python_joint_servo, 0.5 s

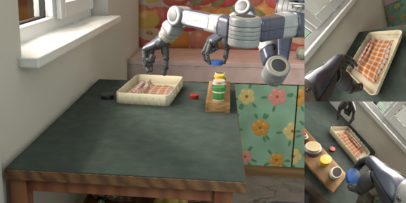R joints -67 48 65 136 -34 -112 -44, 374 -136 899, 0 0 -100, 97 24 0, 45, tips 16 15 124, 24 75 125, 7 75 125, -10 43 56, -22 42 51. L joints 41 89 -86 85 82 -55 10, 586 123 907, 3 -1 -100, -81 58 -3, 55, tips 15 -12 125, 24 -82 126, 6 -82 125, -10 -40 66, -21 -39 60. Torso joints 479. Base. Camera 368 1914 1278, 12 -96 -26, -99 -13 0
right.servo_j([-1.168, 0.831, 1.135, 2.377, -0.587, -1.959, -0.775])
right.gripper.move(0.045)
right.move_thumb(0.016, 0.015, 0.124)
right.move_index(0.024, 0.075, 0.125)
right.move_middle(0.007, 0.075, 0.125)
right.move_ring(-0.010, 0.043, 0.056)
right.move_little(-0.022, 0.042, 0.051)
left.servo_j([0.724, 1.554, -1.506, 1.488, 1.435, -0.967, 0.171])
left.gripper.move(0.055)
left.move_thumb(0.015, -0.012, 0.125)
left.move_index(0.024, -0.082, 0.126)
left.move_middle(0.006, -0.082, 0.125)
left.move_ring(-0.010, -0.040, 0.066)
left.move_little(-0.021, -0.039, 0.060)
torso.move(0.479)
base.move(0.000, 0.000, 0.000)

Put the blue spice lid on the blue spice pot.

right.servo_j([-1.373, 0.818, 1.058, 2.340, -0.710, -1.885, -0.568])
right.gripper.move(0.030)
right.move_thumb(0.018, 0.050, 0.114)
right.move_index(0.022, 0.059, 0.122)
right.move_middle(0.006, 0.058, 0.119)
left.servo_j([0.474, 1.569, -1.541, 1.154, 1.367, -0.933, 0.281])
left.gripper.move(0.056)
left.move_thumb(0.015, -0.011, 0.125)
left.move_little(-0.021, -0.039, 0.059)
